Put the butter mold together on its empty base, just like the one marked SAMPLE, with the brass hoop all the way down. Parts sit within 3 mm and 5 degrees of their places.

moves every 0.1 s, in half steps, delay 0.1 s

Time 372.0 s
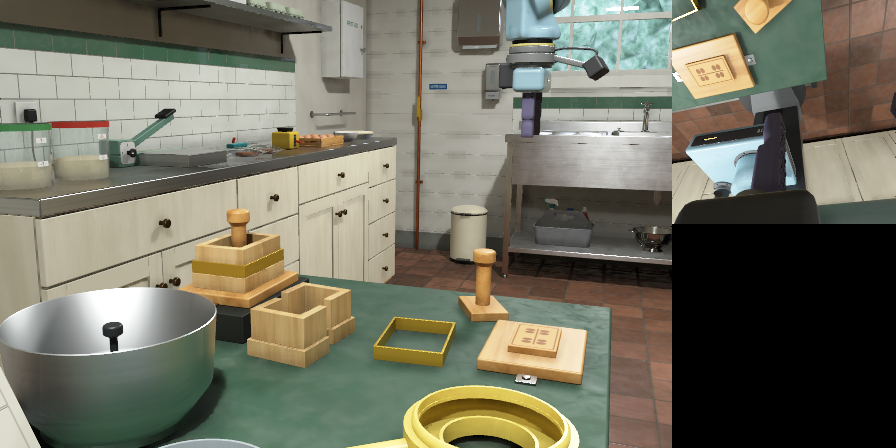C510 R571512493499600500539500592072e617435432

hold
R492506498
R478514492500500500491
R456526487500502500500
R434540479500504500491
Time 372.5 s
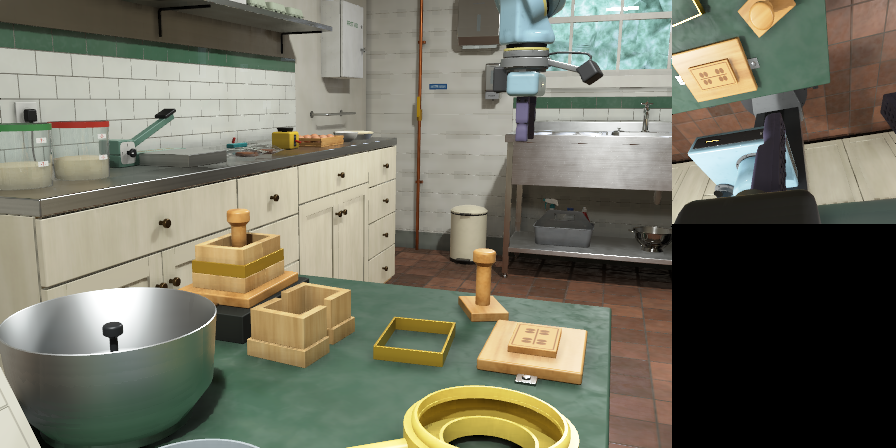C510 R567514492499600500539500592063e616436432

R420548473
R414552471500504500493
R414552471500506500500
R414554471500504500493
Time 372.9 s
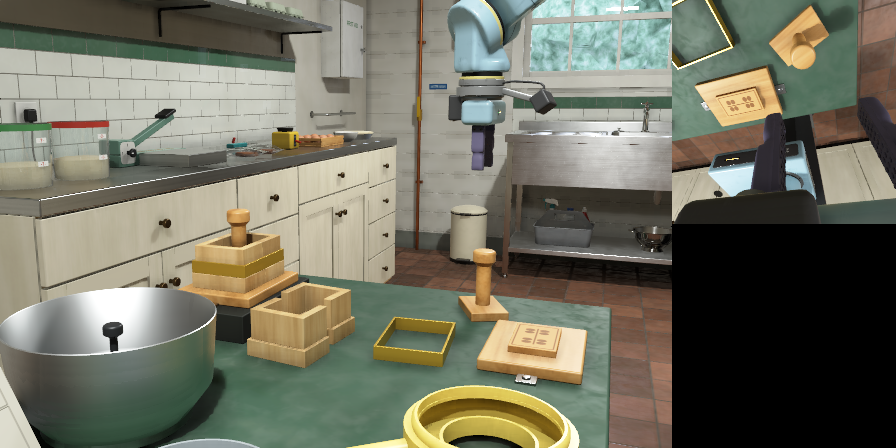C510 R549524486500600500542500591049e604441433

R414554471500504500500
R414552471500506500493
R414552471502506500500
R412554471502506502495
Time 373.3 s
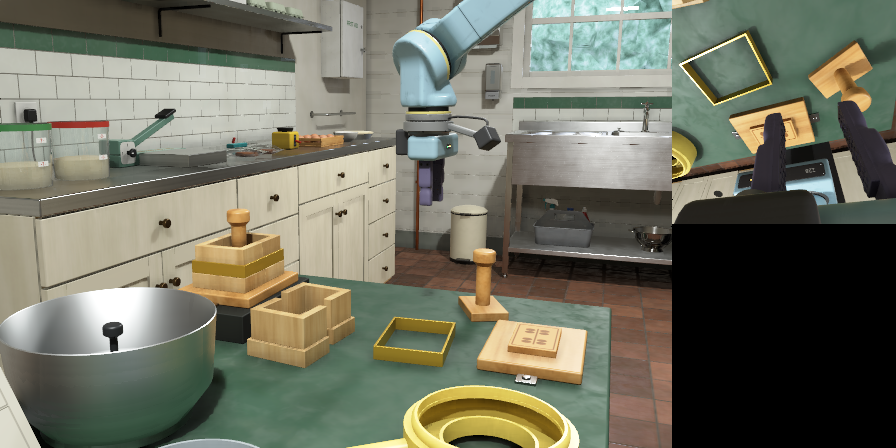C510 R533535480500600500545500589037e589449434

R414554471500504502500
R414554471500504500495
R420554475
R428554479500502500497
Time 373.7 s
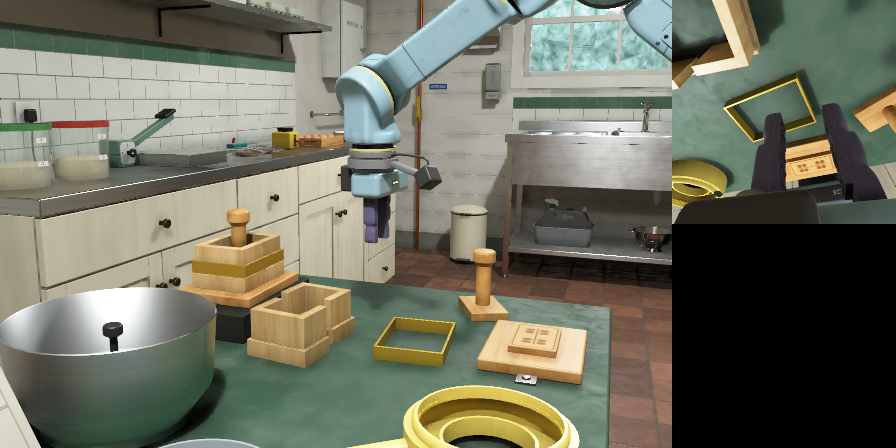C510 R513546474500600500548500588026e574462434

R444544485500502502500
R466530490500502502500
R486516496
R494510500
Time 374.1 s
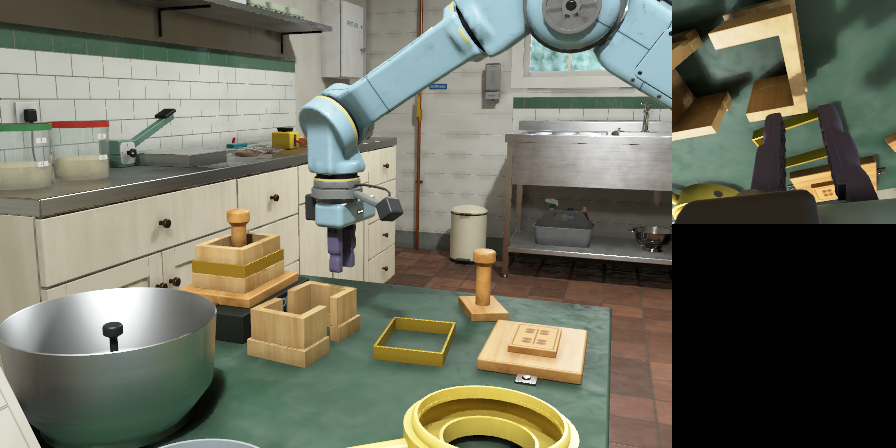C510 R500556470500600500550500587023e565473434

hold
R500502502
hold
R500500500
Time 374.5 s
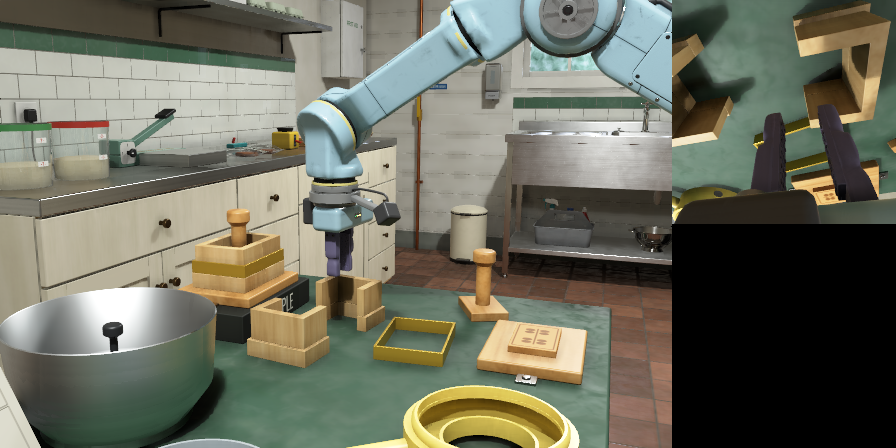C510 R500557470500600500550500587023e564474434

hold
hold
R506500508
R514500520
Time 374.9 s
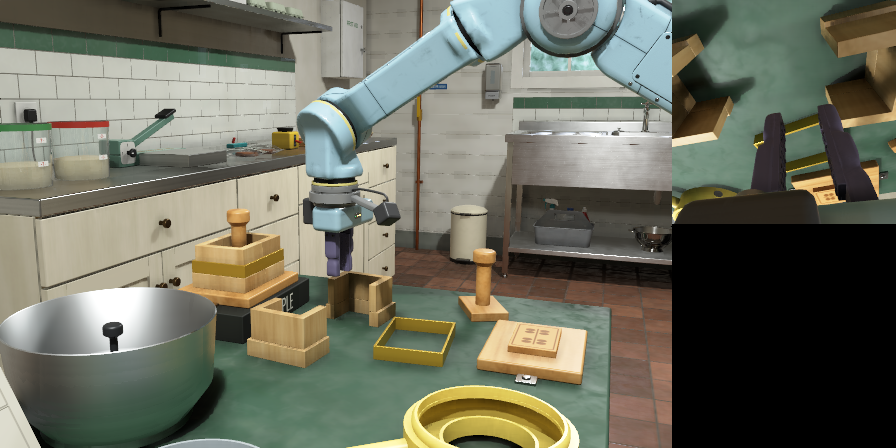C510 R500557470500600500550500587023e564474434

R527500540
R539502557
R545504565
R543508561
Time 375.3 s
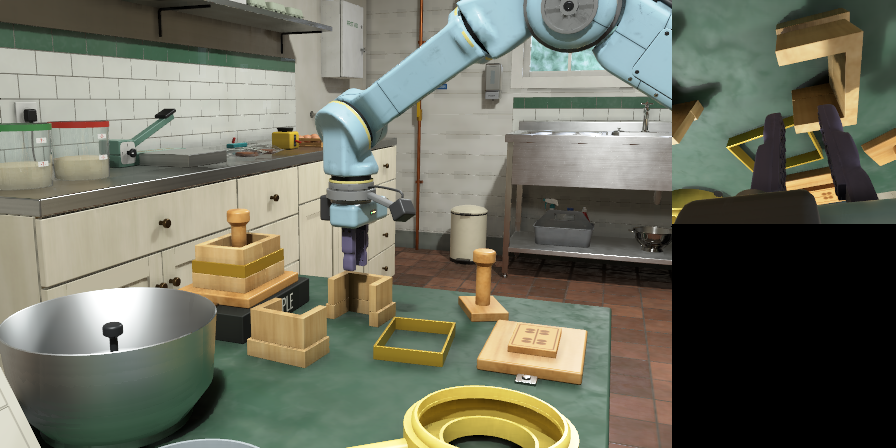C510 R507558481500600500550500587023e567472438

R527522544
R510538524
R500542508e484524506
R498534504
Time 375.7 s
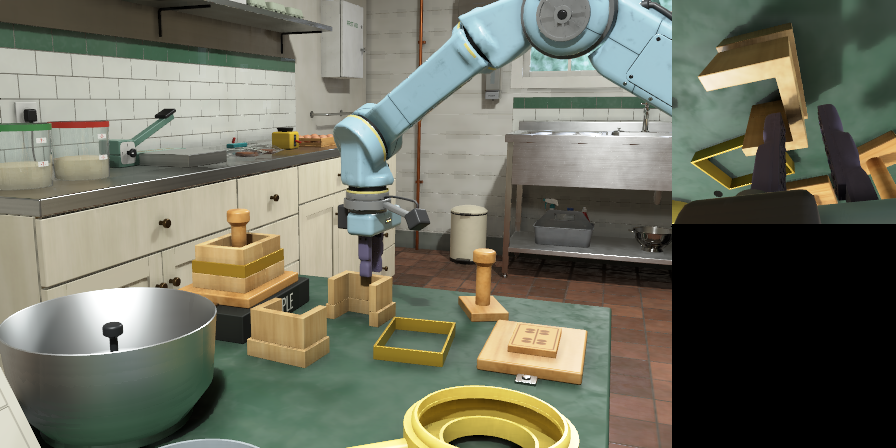C510 R511564489500600500550500587023e568474445

R498524502
R498512502
hold
hold
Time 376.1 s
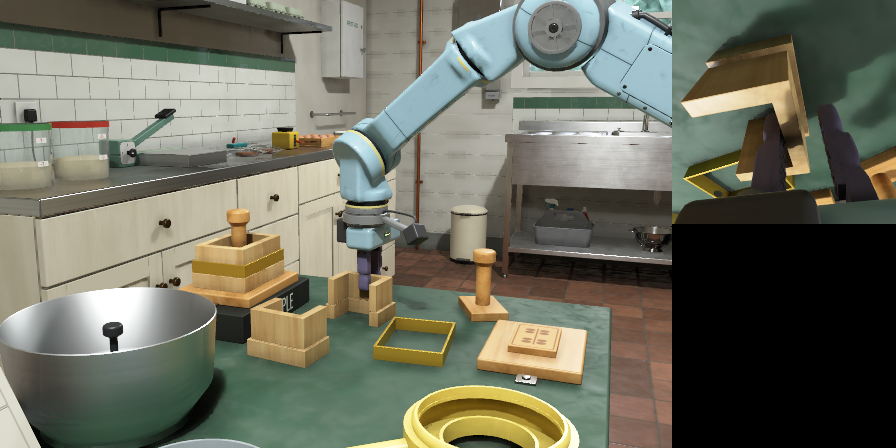C510 R511568489500600500550500587023e566477445

R500502500500500500476
hold
R500500500
hold
hold
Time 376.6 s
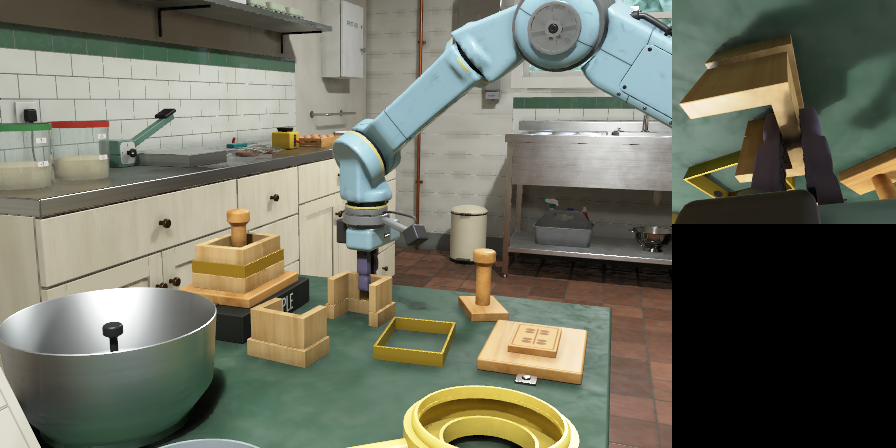C510 R511568489500600500550500587010e566477445

hold
R500496500
R500484500
R504468498
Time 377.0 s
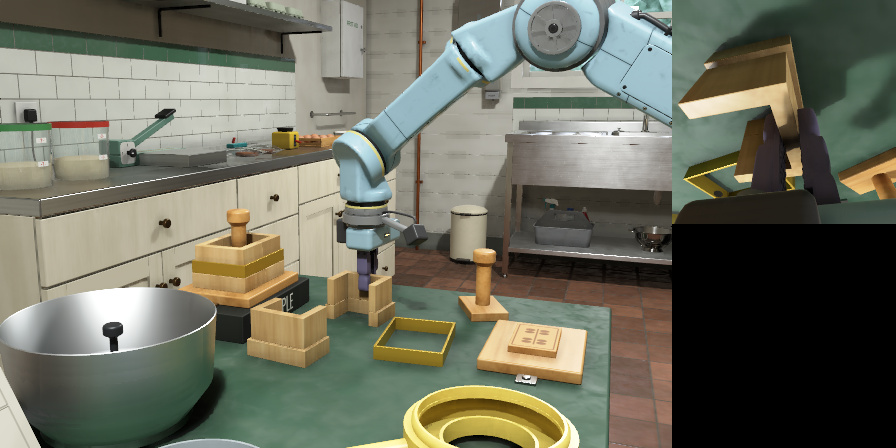C510 R511568489500600500550500587010e566477445

R522448490498496498500
R542436479498494496500
R564446467498494496500
R579468457498494496500
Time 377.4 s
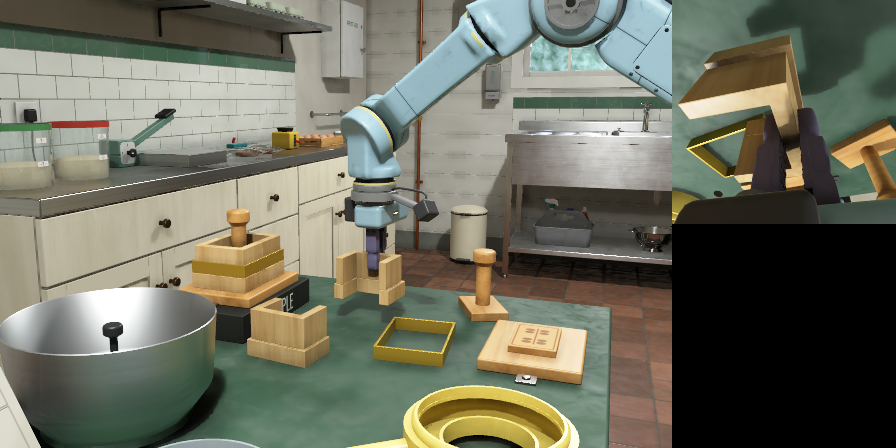C510 R516558487501600499548500588009e571469443

R587484453498494496500
R589492453498496496500
R589498453498496494500
R591500453498494494500
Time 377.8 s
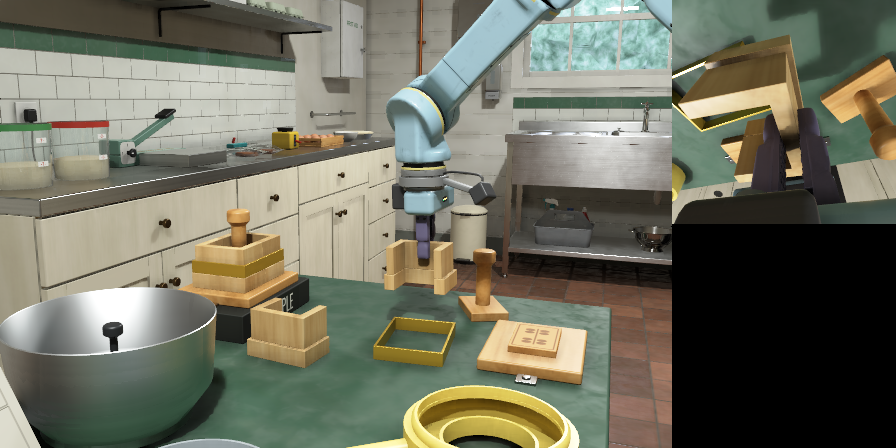C510 R534553477503600498544500590009e583455436

R589500453498494496500
R589502455498494496500
R583508457498496496500
R571514461498496498500
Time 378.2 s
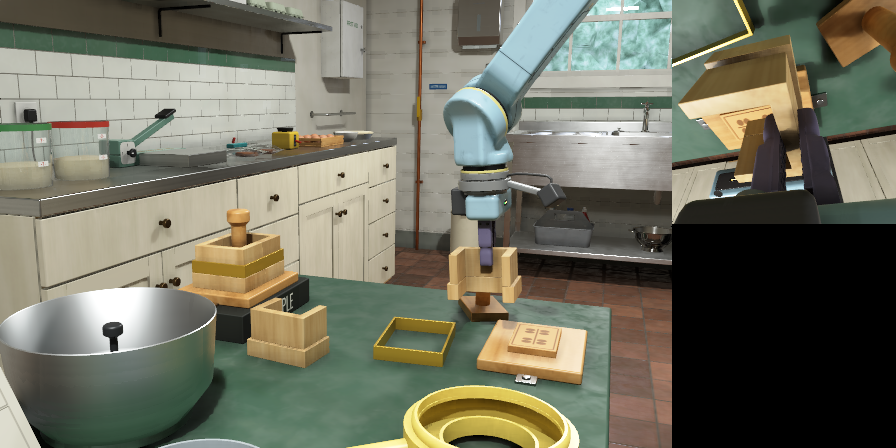C510 R554554467507600497540500592009e594445431

R552518471
R532518484500498498500
R516516492
R508512498
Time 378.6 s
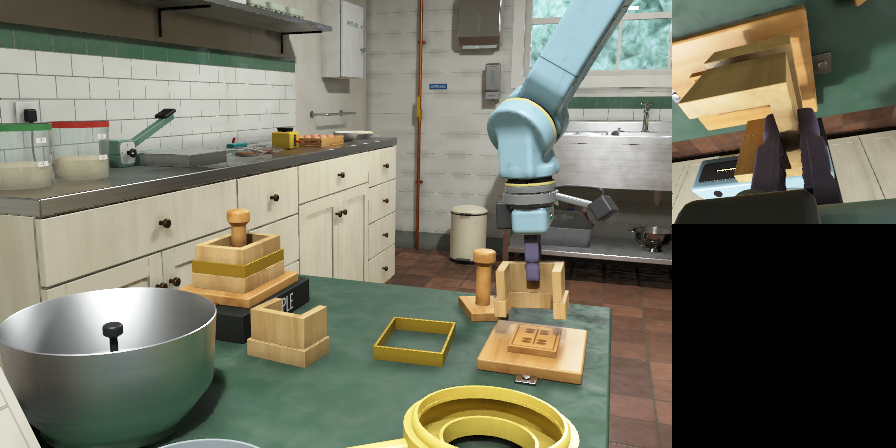C510 R566557460508600497538500592009e599442429

R502508500
R500504500
hold
R500500500
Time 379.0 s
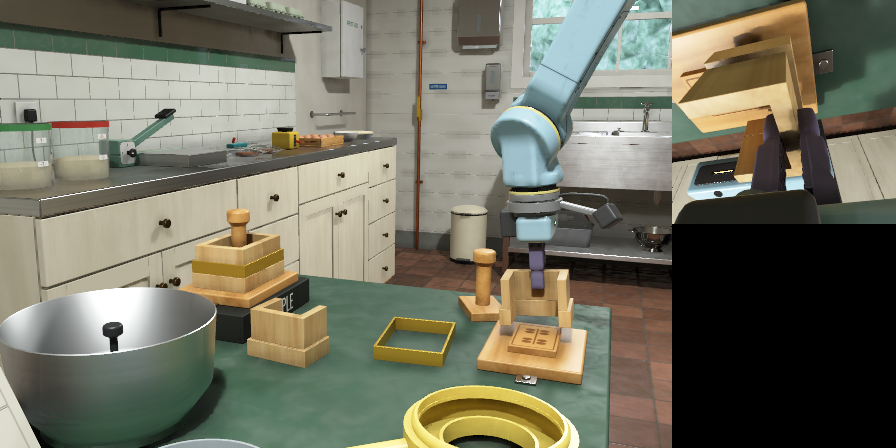C510 R567559460508600497538500593009e598443430

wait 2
R500500500
R500504500
R500510498
R502512498
R502510500
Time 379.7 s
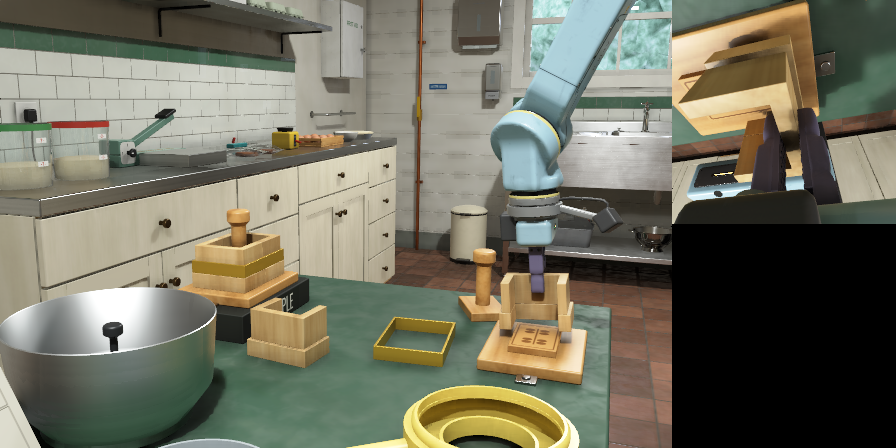C510 R567561460508600497538500592009e597443430

R502508500
R502504498
R504502498500502502500
R504502498502500506500
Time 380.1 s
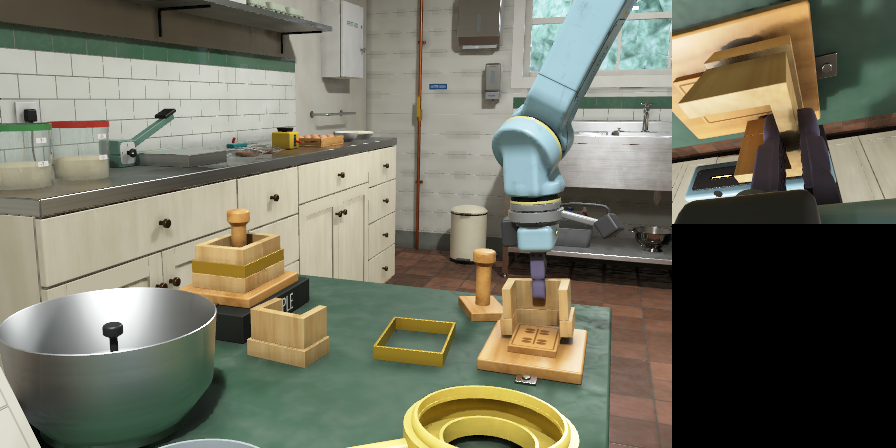C510 R568562459508600497538500592009e596444431

R506504498502500508500
R504506496502500508500
R504506496502500506500
R502508496502500504500
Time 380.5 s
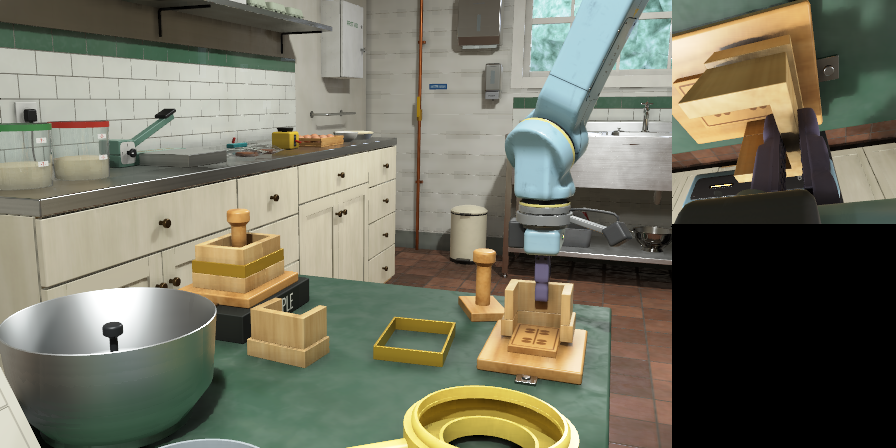C510 R568563459501600499538500592009e598443432

R502508496
hold
hold
R500500500500500500500
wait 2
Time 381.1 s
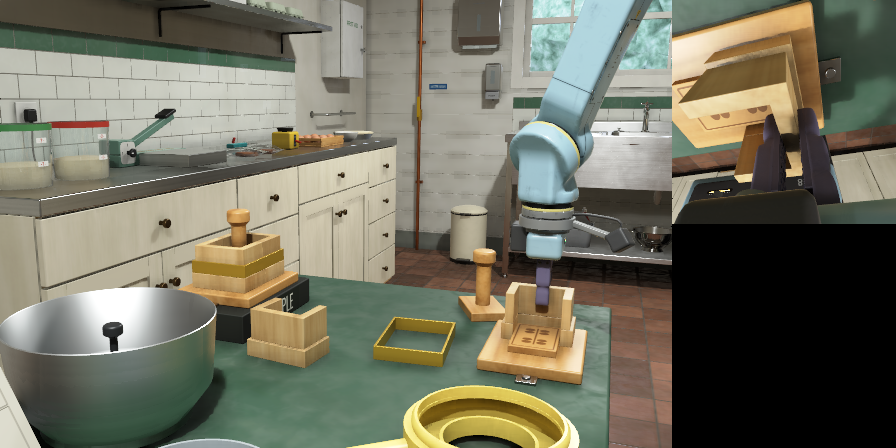C510 R568565459500600500538500592009e598443432

hold
R500500500500500500514
hold
hold
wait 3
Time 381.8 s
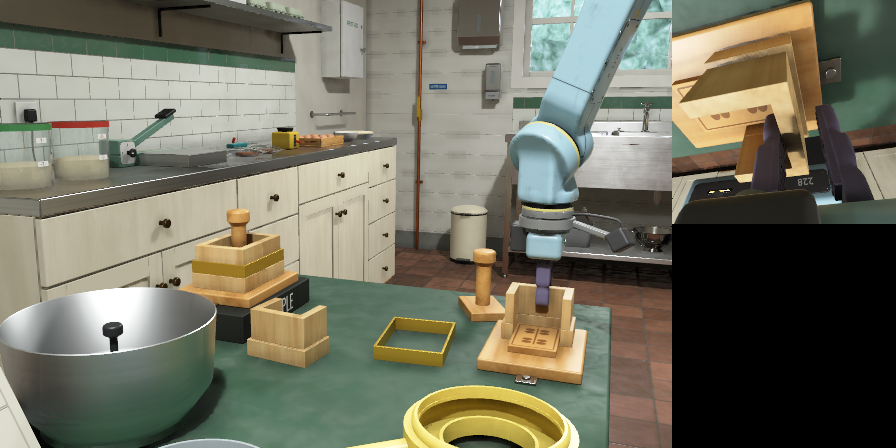C510 R568565459500600500538500592024e598443432

hold
R500500496
R498498494
R498486494
R498470498
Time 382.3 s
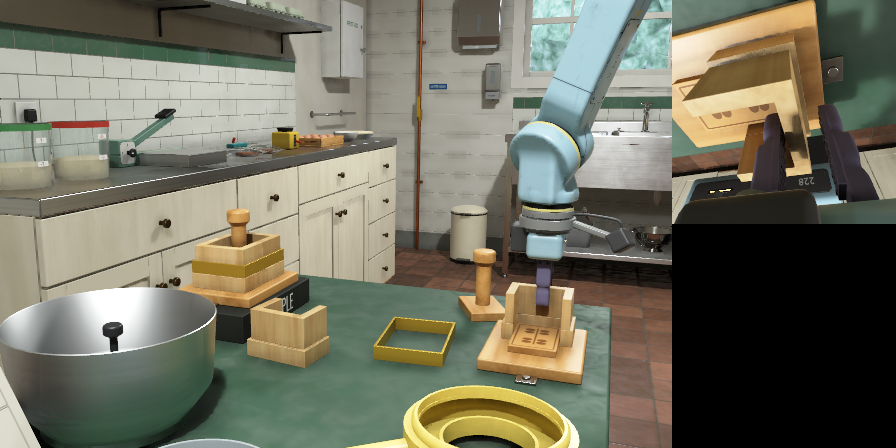C510 R568565458500600500538500592024e598443431

R482452496500502500500
R460440493
R434452485500504500500
R412474481
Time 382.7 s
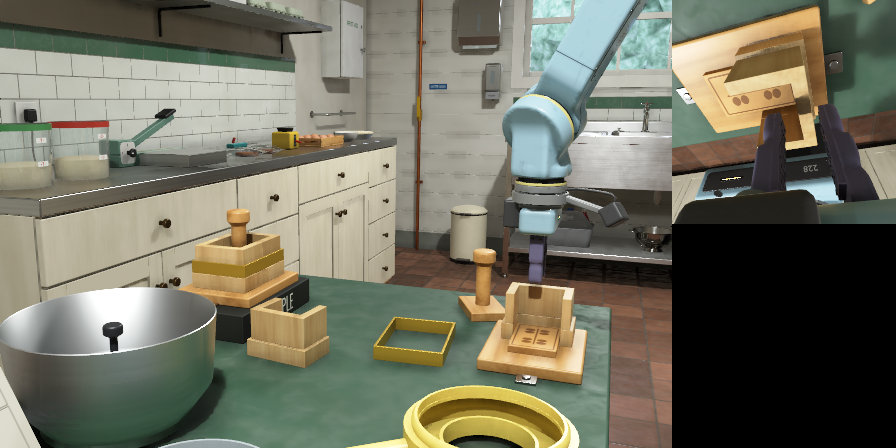C510 R565556457500600500539500592024e603440426

R400492479500504498500
R398498477500504500500
R400500477500504500500
R400500479498506500500
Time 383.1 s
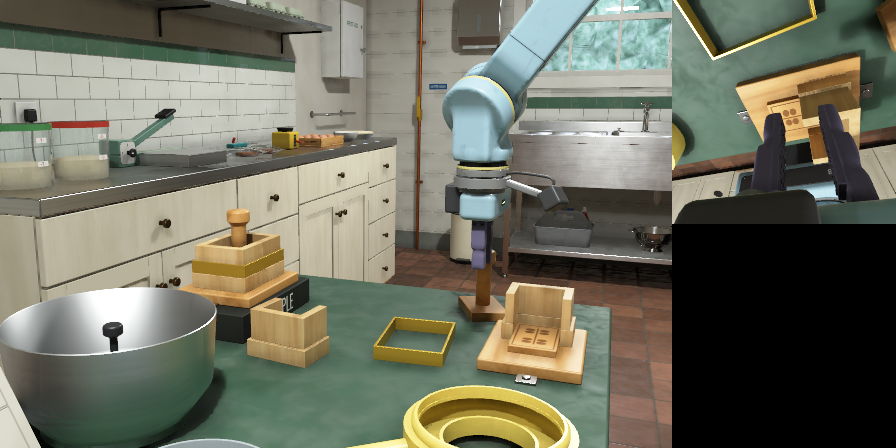C510 R543551452500600500542500591024e594444423

R398502479
R400502479500504502500
R400502477500504502500
R400502477500504500500
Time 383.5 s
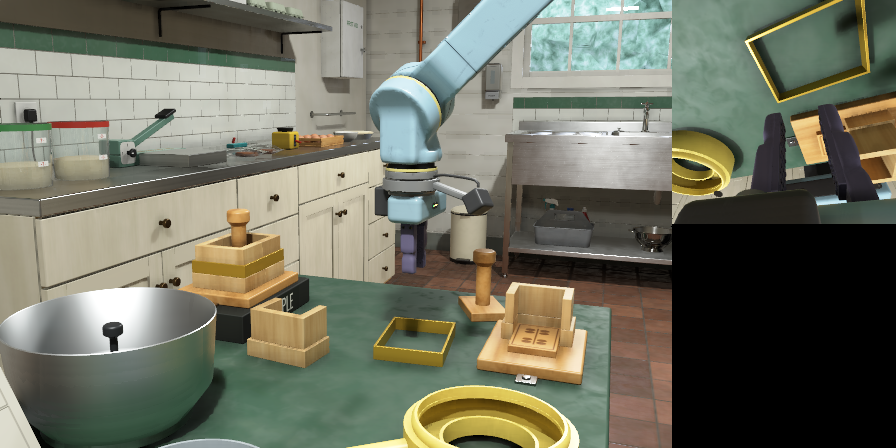C510 R521551448500600500545500589024e581453421

R400504477500504500500
R402508479500504502500
R412516483500504502500
R424524487
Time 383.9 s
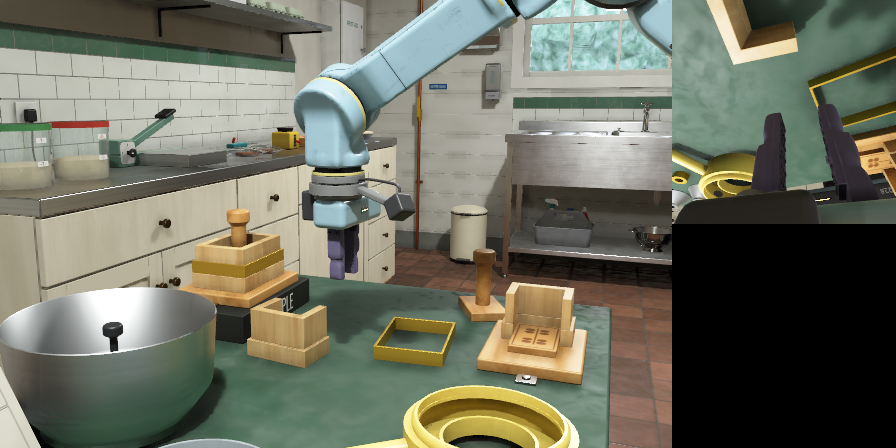C510 R499551443500600500548500588024e568466419

R448524493
R472520500
R490512502
R496508502
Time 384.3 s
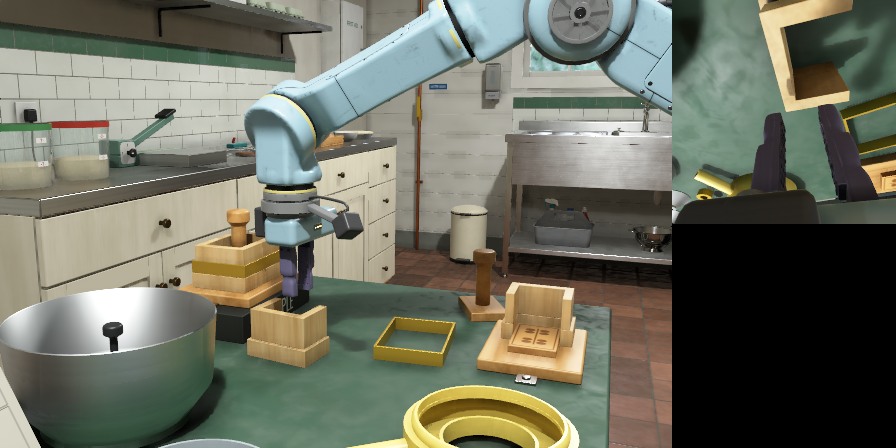C510 R487556441500600500549500587024e560477420

hold
hold
hold
R492510504
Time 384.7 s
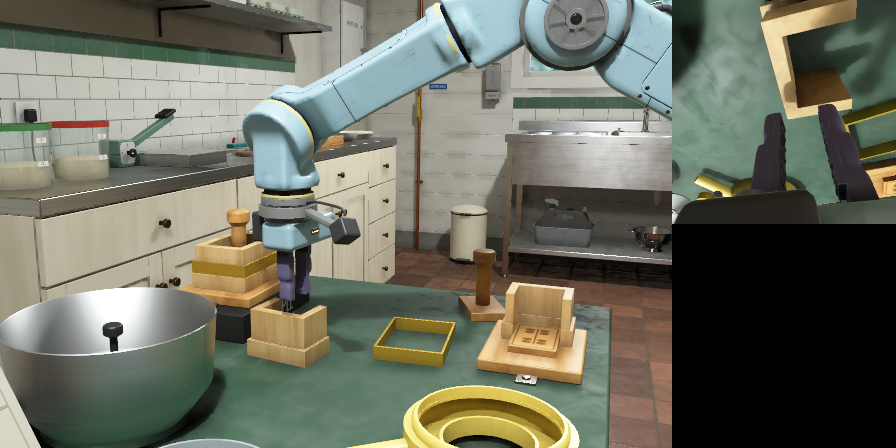C510 R486557441500600500549500587024e559478420

R482520508
R478534508
R482542508
R490538506
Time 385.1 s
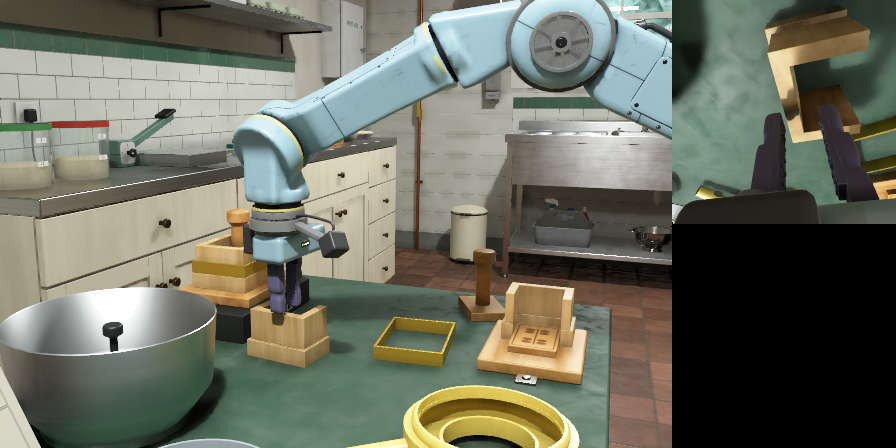C510 R483562443500600500549500587024e556483421

R496528504
R498514500
R498508500
hold
